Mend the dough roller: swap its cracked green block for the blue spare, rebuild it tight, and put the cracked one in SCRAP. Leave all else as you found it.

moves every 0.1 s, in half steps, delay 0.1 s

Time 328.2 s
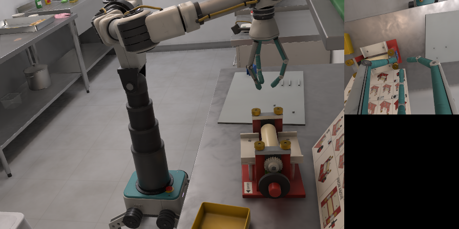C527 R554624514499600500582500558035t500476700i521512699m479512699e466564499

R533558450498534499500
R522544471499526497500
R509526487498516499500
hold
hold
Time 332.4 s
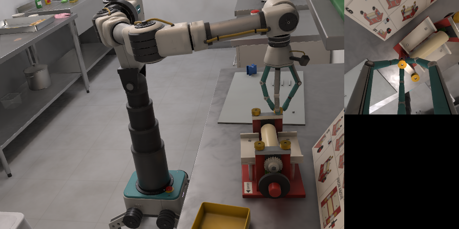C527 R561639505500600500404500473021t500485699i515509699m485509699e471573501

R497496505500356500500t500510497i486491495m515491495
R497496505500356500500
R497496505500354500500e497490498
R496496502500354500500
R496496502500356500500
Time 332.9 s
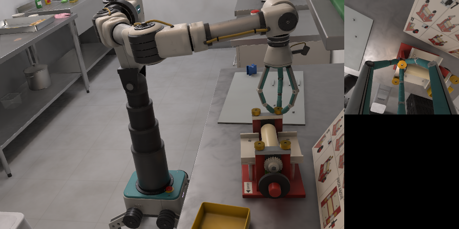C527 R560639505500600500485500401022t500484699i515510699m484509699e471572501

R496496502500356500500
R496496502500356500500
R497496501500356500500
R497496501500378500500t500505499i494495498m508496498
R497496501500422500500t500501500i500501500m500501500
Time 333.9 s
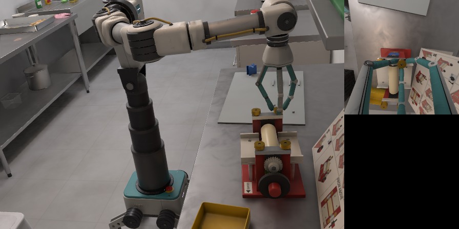C527 R560639505500600500574500433027t500482699i517511699m482510700e471572500

R501498503500644500500i503501500
R501498503500644500500t500497500m499501500e503498499
R501498503500644500500
R501496503498644499500
R499496502498644499500
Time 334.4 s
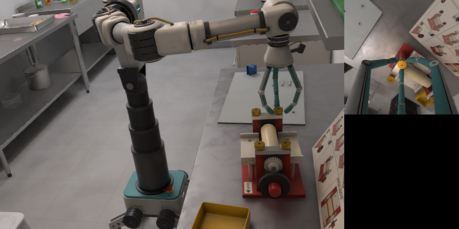C527 R560639505500600500480500402035t500477700i520512699m479512700e471572501

R499498502498644499500
R499498502500644500500
R499498502500644500500
R499496502500644500500
R499496502500644500500
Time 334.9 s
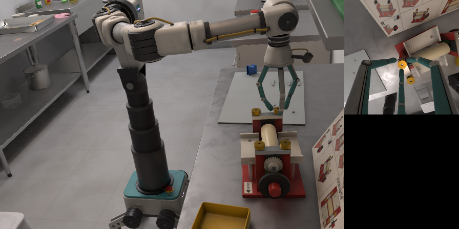C527 R561639505500600500405500468035t500477700i520512699m479512700e471572501

R497498501500644500500
R497498501500644500500
R497498501500646500500
R496498502500646500500
R496498502500644500500
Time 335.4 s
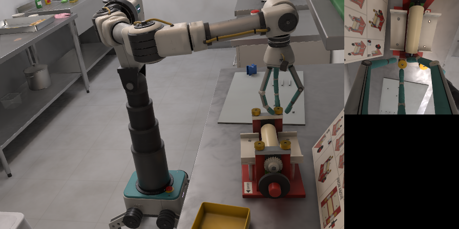C527 R561639504500600500432500573035t500477700i520512699m479512700e471573500

R496496502499644502500
R496496502499644502500
R496496502499644502500
R496498502500644500500
R496498502498644499500
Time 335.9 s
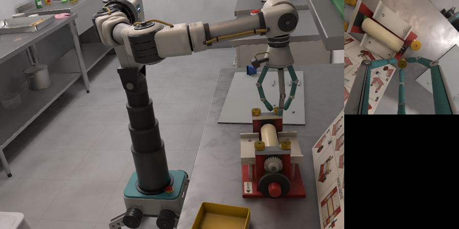C527 R560639504500600500519500598035t500477700i520512699m479512700e471573500

R498498503498644499500
R497496505500622500500t500505500i496497500m505497500
R497496505500580500500
Rt500505500i496497500m505497500
Rt500505500i496497500m505497500
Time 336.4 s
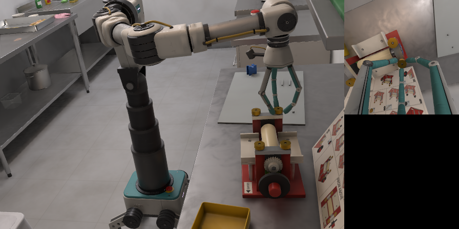C527 R560639504500600500590500544027t500481700i518510700m483510700e471574500

Rt500505500i499500500m505497500
Rt500504499i494497498m506497498
R499498502500500500500t500510496i486492495m514492494
Rt500511495i484491494m515491493
R499498504500492500500
R498496503500454500500i484492494
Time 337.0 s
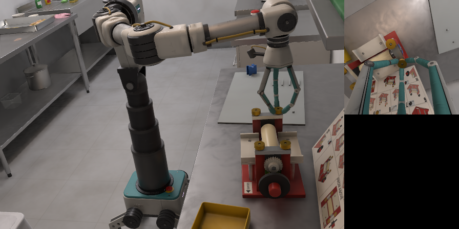C527 R560639504500600500592500539022t500483699i517509699m486508699e471574500

R499496502500410500500
R499496502500376500500m515493495
R501496503500362500500i486489495m516495495
R501496503500356500500
R501496503500356500500i487488494m517496494
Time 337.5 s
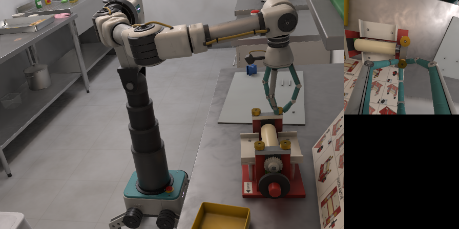C527 R560639504500600500534500594021t500484698i515511699m485506699e471575500

R501496503500356500500
R499496502500356500500e502496501
R498496503500356500500
R498496503498354499500t500509498i486487494m516496495
R498496503500354500500t500510497i484486493m519495493
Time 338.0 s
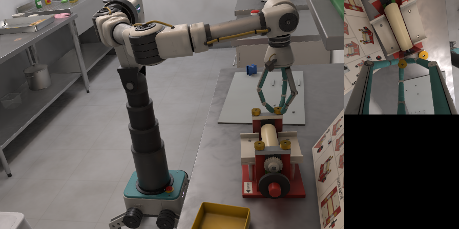C527 R561639504500600500445500583021t500484698i516510699m485507699e472574501

R498496503500354500500t500512496i482485492m521494492
R499496502500356500500t500514495i480483491m523493491
R499496502501356498500t500514496
R499496502501356498500t500513496
R497496501501356498500m524493491
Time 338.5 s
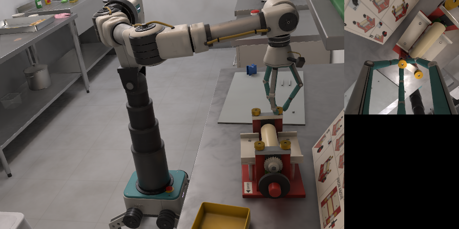C527 R561639505500600500400500493021t500485698i516510699m486508699e472575501

R499496502498356499500e500498500
R499496502498356499500
R499496502498356499500
R500496500500356500500m524494491
R500496500500356500500
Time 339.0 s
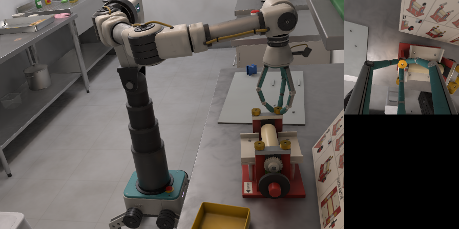C527 R560639505500600500465500406021t500485698i516510699m486507699e471575500

R500496500500354500500
R500496500501354498500
R500496500501354498500
R501496503500356500500m524496491e500496500
R501496503500364500500t500511497i485488494m517496494
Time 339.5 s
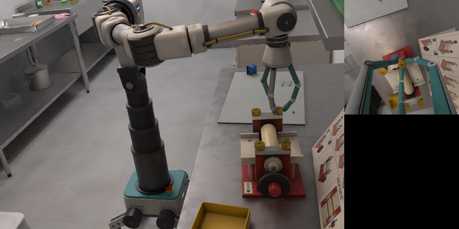C527 R559639504500600500564500423021t500484698i516509699m487508699e471575500

R501494503500400500500t500504499i494496498m506499498
R502494504500450500500t500499500i500501500m499500500
R501496506500522500500t500499500i501501500m499500500
R501496506500582500500t500499500m499501500
R500496507500622500500t500498500i502501500m498501500
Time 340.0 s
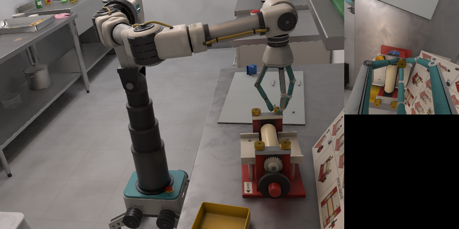C527 R560639504500600500585500447025t500481699i518510699m484508699e471574500

R499496504498638499500t500497500i503502500m497502500
R499496504498644499500i502501500m497501500
R499498504498644499500e500498500
R499498504500646500500m498501500
R501498503500644500500t500499500m499501500
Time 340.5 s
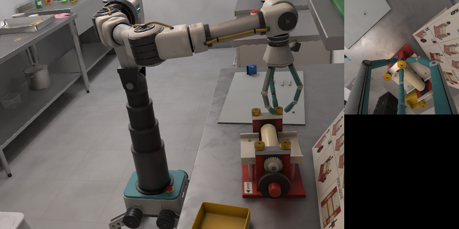C527 R560639505500600500501500400032t500478699i520511699m480510699e471575500

R499496502500644500500t500498500
R499498502500644500500m500501500
R499496502500644500500
R499496502498644499500
R499496502498644499500e500500500
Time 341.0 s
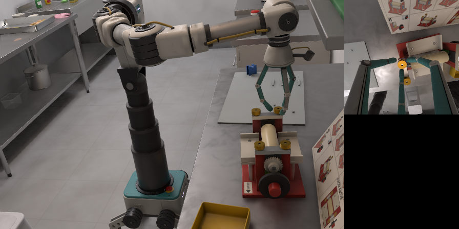C527 R561639505500600500414500449034t500476699i520511699m480512699e472575501

R499498502498646499500
R499498502500646500500
R497498501500644500500
R497498501500644500500
R497496501500644500500e498494499
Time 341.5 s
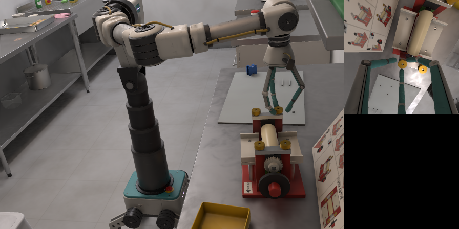C527 R561639504500600500418500557034t500476699i520511699m480512699e471575501

R496496502500644500500
R496496502500644500500
R496496502500644500500
R496496502500644500500
R496496502500646500500
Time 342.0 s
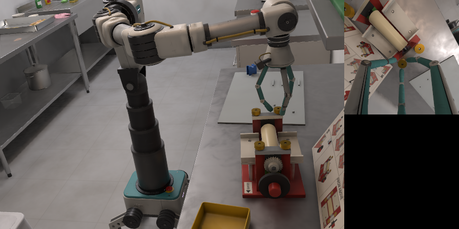C527 R560639504500600500498500600034t500476699i520511699m480512699e471574500

R497498505500646500500
R497498505500644500500
R497498505500636500500t500502500i498499500m502499500
R498496503500600500500t500504500i496498500m504497500
R498496503500558500500t500504500i496498500
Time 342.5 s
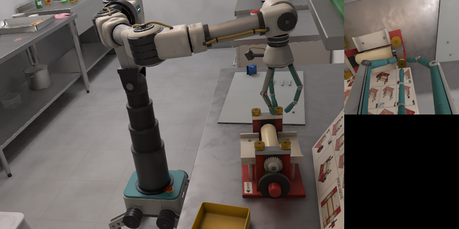C527 R560639504500600500584500554032t500478699i519511699m481511699e471574500

Rt500504500i496498500m504498500
Rt500504500i496498500m504498500
Rt500504500i499500500m505498500
R498498503500500500500t500503499i495497498m505497498
Rt500509497i487492495m513493495
Rt500510496i484491494m515491494
hold
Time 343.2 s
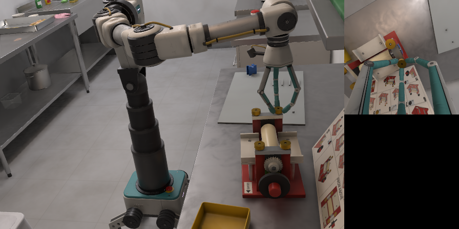C527 R560639504500600500592500539022t500483699i516509699m485508699e471575500

R498496503500492500500m514492495
R498496503500454500500
R499496502500410500500m515493494e502498501
R499496502500376500500
R499496502500362500500
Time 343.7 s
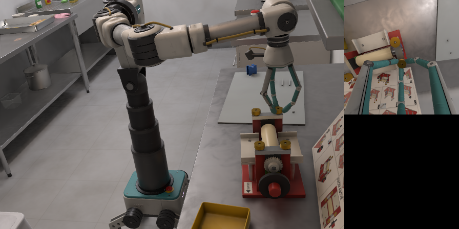C527 R560639504500600500569500572022t500483698i515509699m485507699e471574500

R501496503500356500500
R501496503500356500500
R501496503498356499500i486490495m515495495
R501496503498356499500
R501496503498354499500e500494500
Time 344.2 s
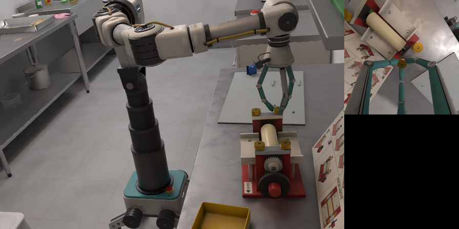C527 R560639504500600500473500596022t500484698i516509700m486509699e471575501

R501496503500354500500i484490494m515493495
R501496503500354500500t500510497i482488493m517492494
R501496503500356500500t500512496i480487491m519490492
R501496503500356500500t500513496i479486491m521489492
R499496504500356500500m522490491
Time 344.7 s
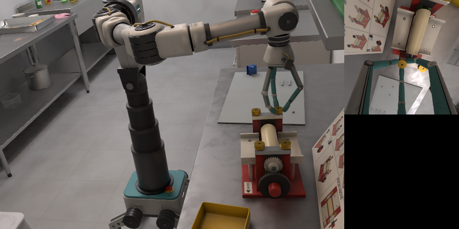C527 R560639505500600500403500525021t500485698i515510699m485508699e472574501

R499496504501356498500i479485491
R499496504501356498500
R499496504501356498500
R499496504500354500500
R499496504500354500500e502498501
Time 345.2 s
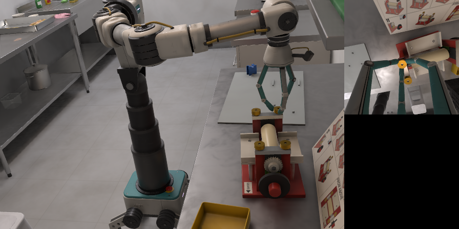C527 R560639505500600500423500437021t500485698i515510699m485509699e472575501

R499496504500354500500
R498496503501356498500
R498496503501356498500
R499496502501356498500t500512496i480485491m523492491
R501496503500354500500
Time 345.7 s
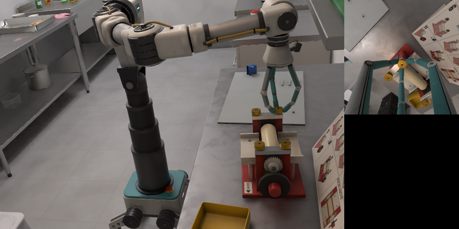C527 R560639505500600500526500404021t500484698i515509699m485508699e471574500

R501496503500354500500
R499496504500362500500t500510497i484490494m517494494
R499496504500400500500t500504499i495497498m506498498
R499496504500450500500t500499500i500501500m499500500
R499496504500522500500i501501500m499501500e500494500
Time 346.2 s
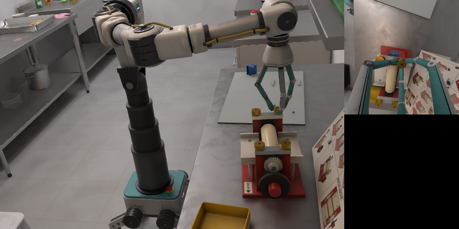C527 R560639504500600500588500453023t500483699i516509699m484508699e471575500

R498496506500584500500t500499500i502501500m499502500
R499496504500624500500t500498500i502501500m499502500
R499496504500640500500t500497500i503501500m498501500
R499498504500642500500t500498500i502501500m498501500
R499498504500644500500
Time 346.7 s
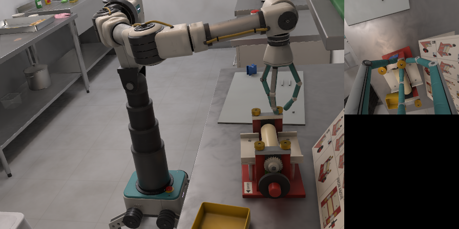C527 R560639505500600500541500409030t500479699i519511699m481511699e471574501

R499498504498644499500t500501500
R499496502498644499500t500499500i501501500m499501500
R499496502498644499500e500496500
R499496502500644500500t500498501
R499496502500644500500i501500500
